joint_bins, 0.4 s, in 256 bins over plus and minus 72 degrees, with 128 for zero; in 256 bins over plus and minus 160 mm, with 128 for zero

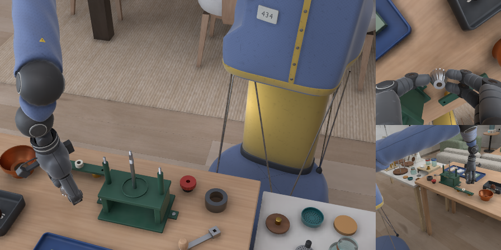R joints 117 39 -131 93 -71 25 -101, 789 -355 50, -14 1 -99, -50 -86 6, 31, tips 0 -28 159, 15 25 160, -15 26 160. Torso joints 526. Camera 1332 227 925, -68 -31 -67, -41 91 0

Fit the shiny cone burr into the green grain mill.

138 127 128 127 120 136 125 27 128 128 128 128 128 128 128 128 128 128
